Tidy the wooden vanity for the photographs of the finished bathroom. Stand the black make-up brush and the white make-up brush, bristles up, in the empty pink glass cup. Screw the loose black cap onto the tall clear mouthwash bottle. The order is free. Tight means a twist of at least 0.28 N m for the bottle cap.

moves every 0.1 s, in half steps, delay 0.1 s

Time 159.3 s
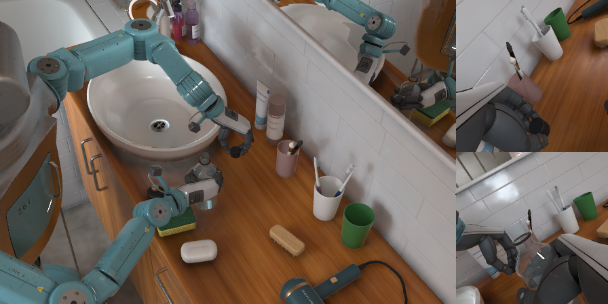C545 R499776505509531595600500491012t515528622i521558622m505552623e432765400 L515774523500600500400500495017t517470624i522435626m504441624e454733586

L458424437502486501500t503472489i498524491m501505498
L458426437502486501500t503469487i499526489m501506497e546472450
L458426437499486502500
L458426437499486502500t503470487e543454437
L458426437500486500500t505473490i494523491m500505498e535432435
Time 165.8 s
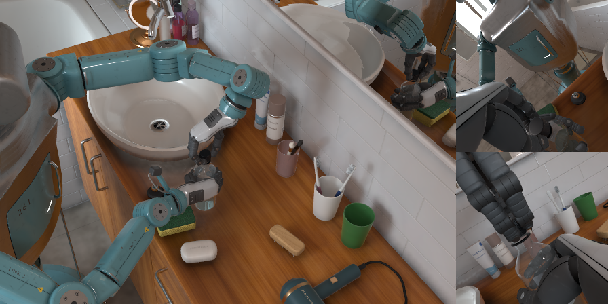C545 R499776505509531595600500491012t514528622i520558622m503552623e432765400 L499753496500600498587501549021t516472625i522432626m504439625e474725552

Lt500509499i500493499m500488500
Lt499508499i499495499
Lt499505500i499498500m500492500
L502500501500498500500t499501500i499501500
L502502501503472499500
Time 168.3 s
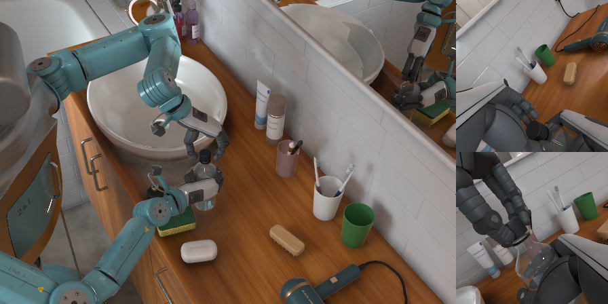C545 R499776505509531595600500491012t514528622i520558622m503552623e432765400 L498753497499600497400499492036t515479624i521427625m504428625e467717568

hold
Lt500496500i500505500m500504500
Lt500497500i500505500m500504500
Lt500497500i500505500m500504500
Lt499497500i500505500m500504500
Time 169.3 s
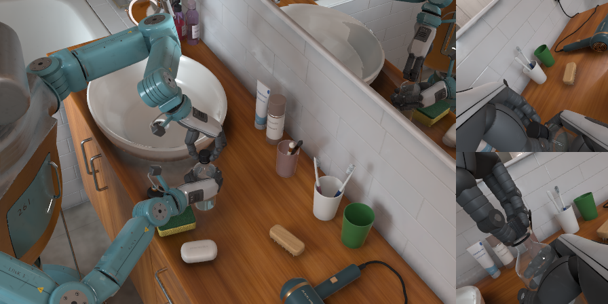C545 R499776505509531595600500491012t514528622i520558622m503552623e432765400 L498753497499600497400499492023t515475624i521437626m504437625e467717568

Lm500507497
Lt502475492i499517494m500508497
Lt501477492
Lm501508497
hold
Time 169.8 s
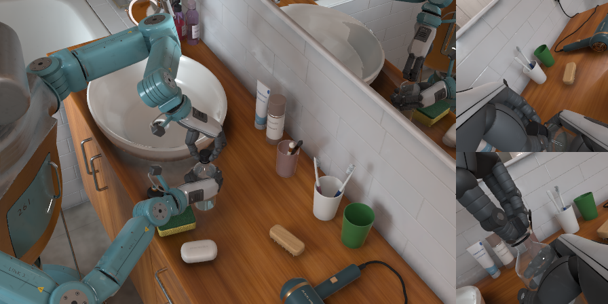C545 R499776505509531595600500491012t514528622i520558622m503552623e432765400 L498753496499600497400499492018t516471624i521439625m503437625e467717568

hold
L500502500502508501500
L500504500500536500500
L500504500498560499500
L498504503499572497500t501474491i499518493m500509497
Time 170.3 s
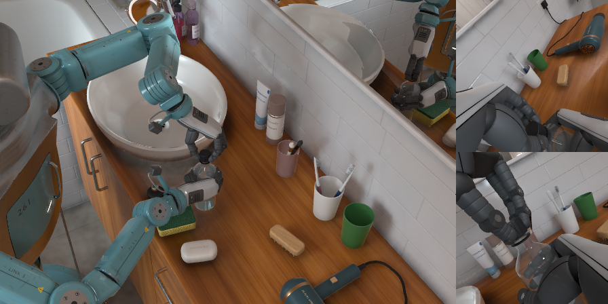C545 R499776505509531595600500491012t514528622i520558622m503552623e432765400 L498754496499600497401499515018t516472624i521439625m504437625e464719573

L497506501499574497500t502471489i499520492m500510496
L499506502500576500500t502467486i499522490m501511495
L498504503500576500500
L500504504498574499500
L501504503499574497500m501510496
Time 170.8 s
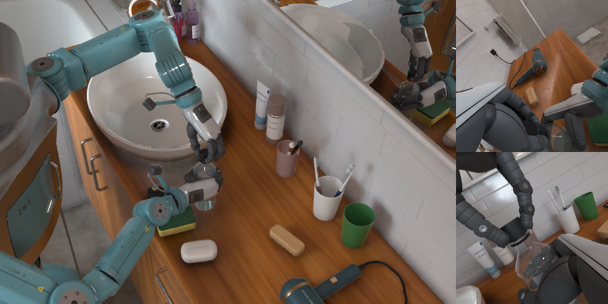C545 R499776505509531595600500491012t514528622i520558622m503552623e432765400 L497754497499600498428501569018t516471624i517439625m504438624e459722581

L501506503499574497500
Rt503526492 L501506503498574499500
L502504505500574500500
L502504504501574498500
L502506504499574497500
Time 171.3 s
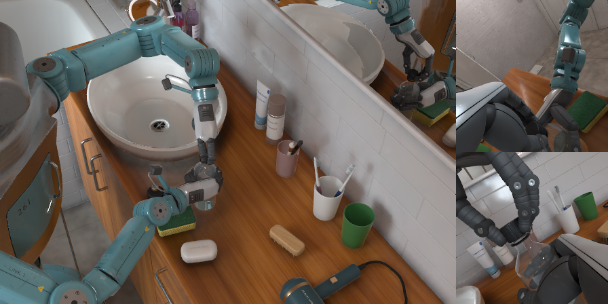C545 R499776505509531595600500491012t515528622i520558622m503552623e433765400 L497754497500600498492502600018t517471624i517438625m504438624e461727579

L501506503499576497500t499468486i503524490
L501504503501576498500
L501504503501576498500t494468486
L501506503501576498500i504526489
L501504503501576498500t490469487
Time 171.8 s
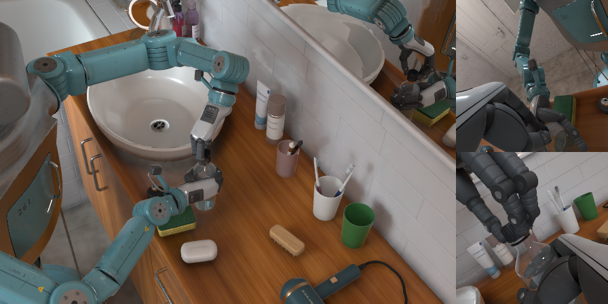C545 R499776505509531595600500490012t515528622i520558622m503552623e432766400 L497754497500600496556503583016t524469623i517437625m504440624e469729566

R502502497502500501500 L501504503501576498500
L502504504501570498500t487471487i497521491
L501504503503552499500t486472487i495516493m501510496
L503502499503536499500t489476488i496508496m501515493
L502502497501528498500t494478490i498509496m501519493
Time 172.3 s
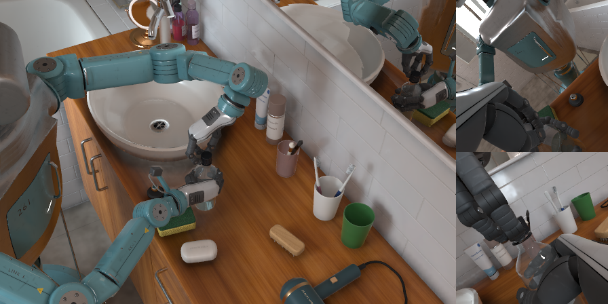C545 R499776504510530595599501490012t515528622i520558622m503551623e432766400 L497754498499600496589503546003t518461621i521453620m503434626e473729554

L502502497501526498500
R496500507 L501502498501526498500
L501504498501522498500t501474488i499512495m502517494
L502504497501512498500
L502502497i499513494
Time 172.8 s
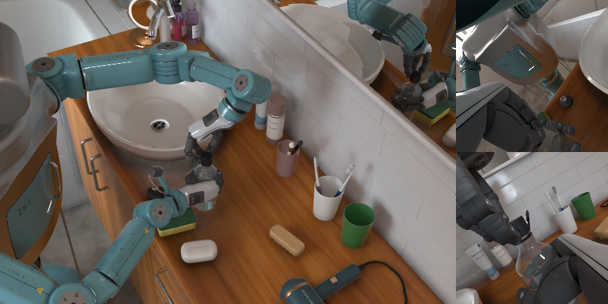C545 R499776504509530595599501490012t515528622i520558622m503551623e432766399 L497755498499600496596502526000t519459621i519453621m503437626e475725550

Lt501476488m502516494
Rt500526492 Lt501475488i501513493
L500500500500500500500
Lt499474487i497515492m501516493
Lm501516493
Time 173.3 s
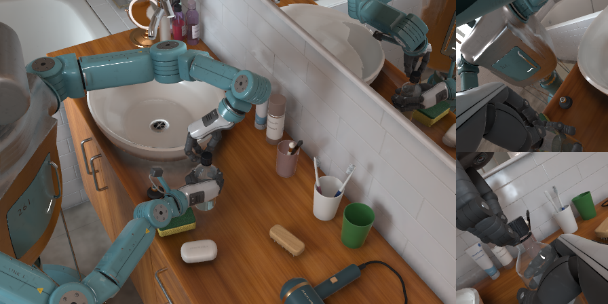C545 R499776504509530595600501490012t515528622i520558622m503551623e432765399 L497754499499600496597502525000t520460622i522451623m504439626e475724550

Li497516492
hold
Lt499478489i498513493m500514494
Lt497495497i500498499m499503497
Lt495515501i501485501m499491499
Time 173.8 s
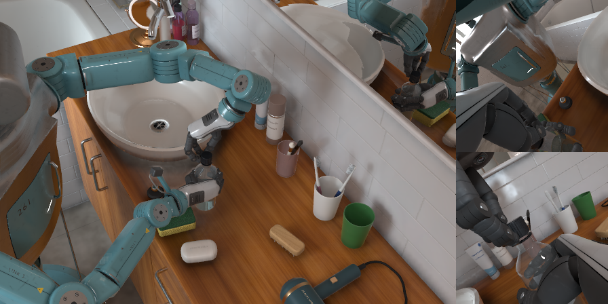C545 R499776504509530595600501490012t515528622i520558622m503551623e432765399 L497754499499600496597502525000t520459622i518450623m505439626e475724550

Lt495523502i502478502
Lt494525503i502478503m500488500
Lt495520502i501487501
Lt499506501m500495500
Lt500499500m500499500
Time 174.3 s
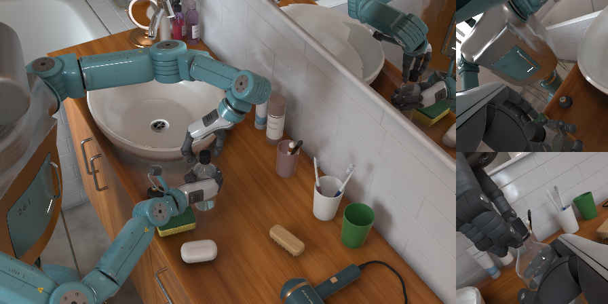C545 R499776505509531595600500491012t513528622i520558622m503552623e432766400 L497754498499600496597502525045t514485624i521426626m504425625e475724550

Lt501496500
hold
Lt500498500
Lt500499500
hold
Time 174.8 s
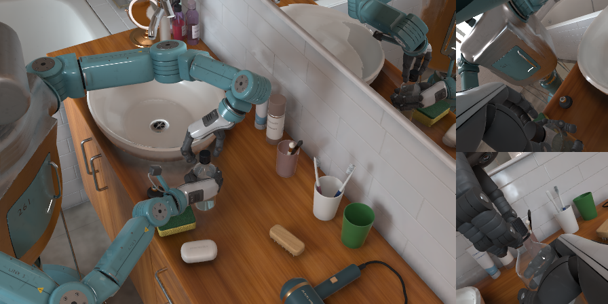C545 R499776505509531595600500490012t513528622i520558622m503552623e432766400 L497754498499600496597502525041t515481624i521425625m504425625e475724550

hold
L503496495500484500500
L506494490500466500500e493486521
L505496491500444500500e487486543
L502498497501428503500e482498561
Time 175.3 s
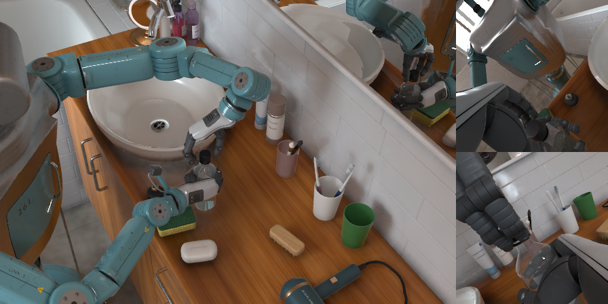C545 R499776505509531595600500490012t513528622i520558622m503552623e432766400 L498754497500600497591501541041t515481624i521425625m504425625e474723551

L500500500500418504500
L500500500500416504500
L499498502499418502500
L497500501499424502500
L500500500499452502500
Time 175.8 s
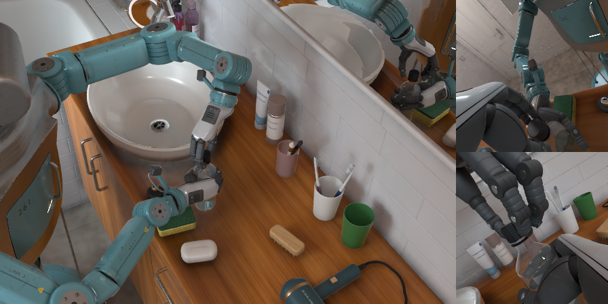C545 R499776505509531595600500490012t513528622i520558622m503552623e432766400 L498754497500600497534503594041t515481624i521425625m504425625e465724572

L500500500499482502500
hold
L500500500t500497500i500503500m500503500
Lt500495500i500505500m500505500
Li500505500m500505500
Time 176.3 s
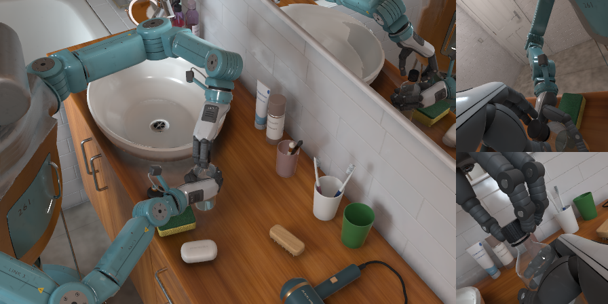C545 R499776505509531595600500490012t513528622i520558622m503552623e432766400 L498753497500600497526503596036t515479624i521428625m504428625e464724574

Lt500496500i500505500m500505500
Rt503526492 Lt500496500i500505500m500505500
Lt500496500i500505500m500505500
Lt500496500i500505500m500505500
Lt500496500i500505500m500505500
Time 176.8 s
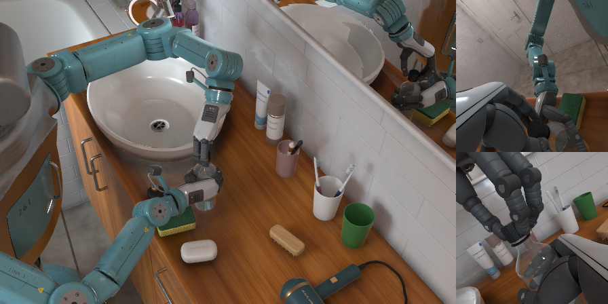C545 R499776505509531595600500490012t514528622i520558622m503552623e432766400 L498753497500600497526503596025t515474624i521434625m504435625e464724574

Lt500501500i500501500m500505500
Lt500501500m500506500
Lt500492498i500506498m500502499
Lt502479494i499514496m500505497
Lt502472491i499517494m501506496
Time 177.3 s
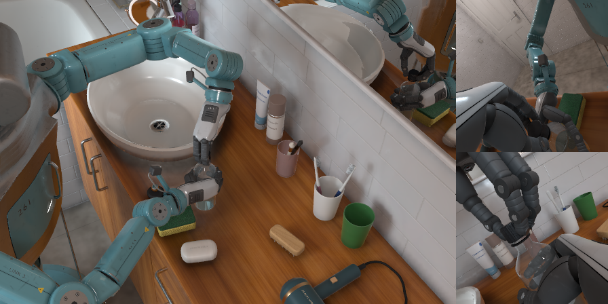C545 R499776505509531595600500491012t514528622i520558622m503551623e432766400 L498753497500600497527503596021t515473624i521436625m504439626e464724574

Lt502474491m501507496
Li499517494m501508497
Lt502475491i499518494
Lt502472489i499520492m500509496
Lt503469487i499522491m500511495
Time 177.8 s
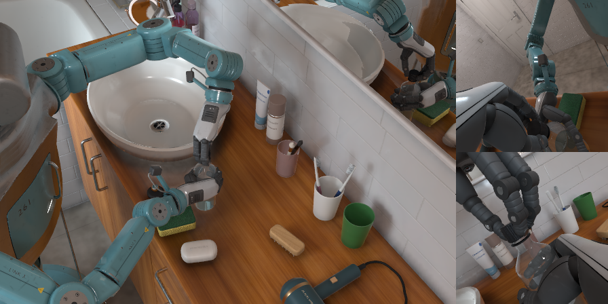C545 R499776505509531595600500490012t514528622i520558622m503551623e432766400 L498753497500600497526503596018t516471624i522437626m504439625e464724574

L500500500500508500500t503467486i498523491
L500502500500522500500
L500504500501534498500i497523490
L500506500501538498500i499524490
L500506500501538498500
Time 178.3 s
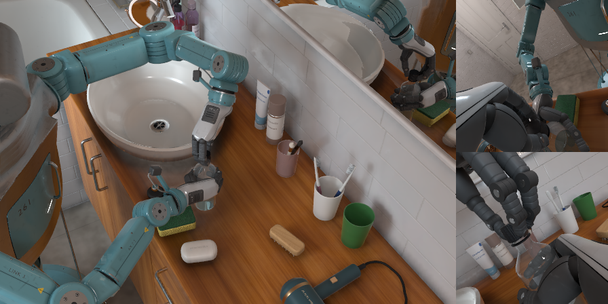C545 R499776505509531595600500490012t514528622i520558622m503552623e432766400 L498754497500600497542503591018t518471624i519436626m503440625e466724571

L500506500500538500500
L500504500500538500500t499467486m501508496
L500504500501538498500
L500506500501532498500t495468486i499525490
L499506502501524498500
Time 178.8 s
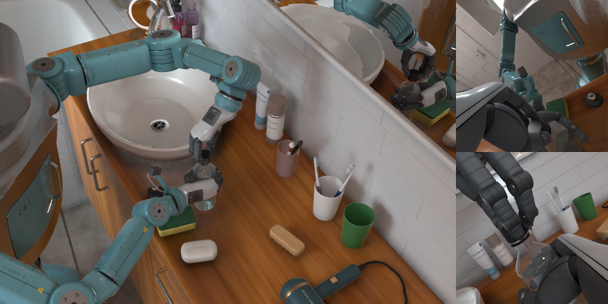C545 R499776505510531595599500490012t514528622i520558622m503551623e432767400 L498754497500600496571503570015t523470624i521436626m503443624e471725561

L499504502502516501500t492468486i499526489m501506497
L499504502502514501500
R500500500500500500500 L500500500500498500500t490469486
hold
Lt488468486
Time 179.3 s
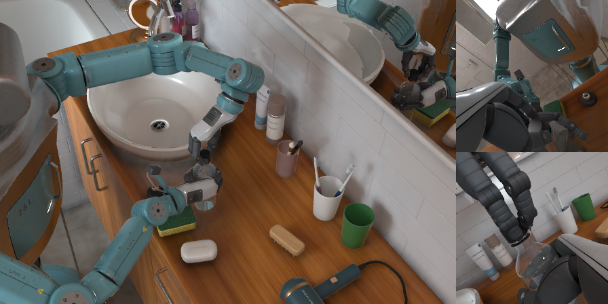C545 R499776505511531595599499488012t514528622i520558622m503551623e431768401 L498754497500600496574503568015t523470624i522436626m503443624e472725560

Rt504526492
hold
Lt491477491i499518493m501504498
R500500500 Lt497493498i500506498m500501499
L500502500t500501500i500499500m500499500
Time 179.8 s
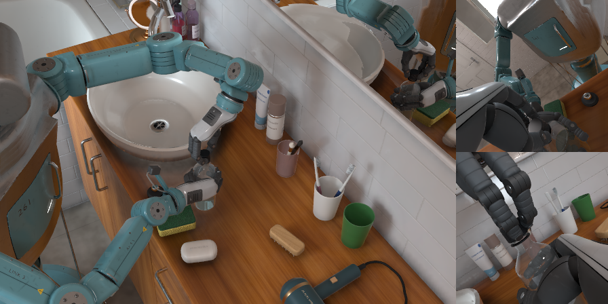C545 R499776505511530595599499488012t515528622i520558622m503551623e431768401 L498754497500600496574503568016t523470624i522435626m503443624e472725560

Lt500502500i500499500m500499500
Lt499502500i500499500m500498500
Lt498502500i500498500m500497500
Lt497506500i500494500m500489501
Lt493512500i500490500m500483501
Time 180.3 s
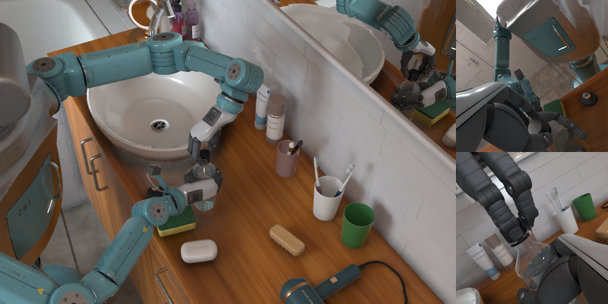C545 R499776505510530595599500489012t515528622i520558622m503551623e432767400 L498754497500600496574503567024t523474624i522431626m503439624e472725560

Lt493509501i499493500m501484501
Lt495505500m501492500
Lt497500500m501498500
hold
Rt502518495i500491497m501494497 L500500500500492500500
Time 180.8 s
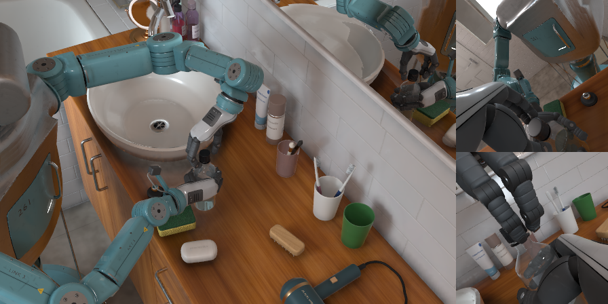C545 R499776505510531595599500489012t515528622i520558622m503551623e432767400 L498754497500600496574503567042t516482624i521424626m504424625e472725560

Rt500505499i500497499m500498499 L500500500500458500500
Rt500499500i500501500m500501500 L500500500501426503500
Ri500502500m500502500 L499498502500410504500e459498576
Rt501500500i500502500m500502500 L500500500500406504500
Rt500499500i500502500m500502500 L500500500498406503500
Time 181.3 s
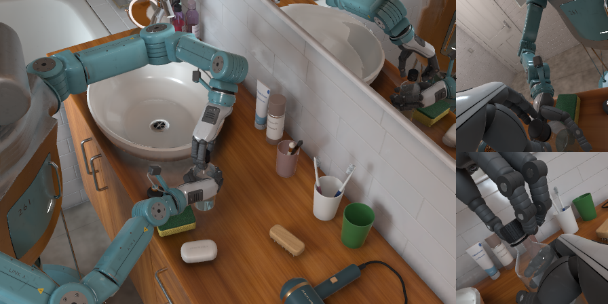C545 R499775505510531595599500490018t514524622i520561622m503553623e432767400 L498754497500600497521503598042t516482624i521424626m504425625e464725574

Rt500495501i500507502m499509501 L500500500498408503500
Rt500487502i500518503m500519501 L500500500500408504500
Rt501479502i501528502m500528502 L498500499501414503500e477476524
Rt501480501i501525501m501522502 L499498497503444495500
Rt501485500i501514500m501519501 L498498499509472489500
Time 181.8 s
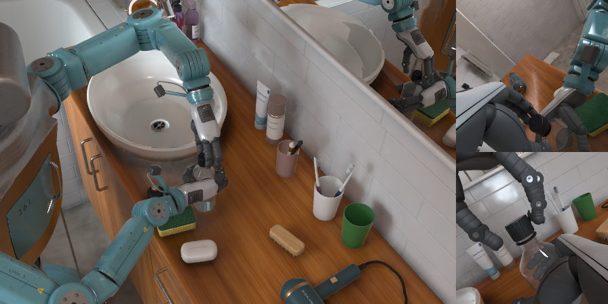C545 R499776505510531595599500490063t515506624i521587625m503579625e432767400 L498754496502600498450503587042t516482624i521424626m504425625e457721583

Rt500495500i500503500m501511500 L498500499513486485500
Rt500501500 L498500499517488482500
Rt500504500 L497500501518488480500
L498500499518488480500
L498500499514488483500
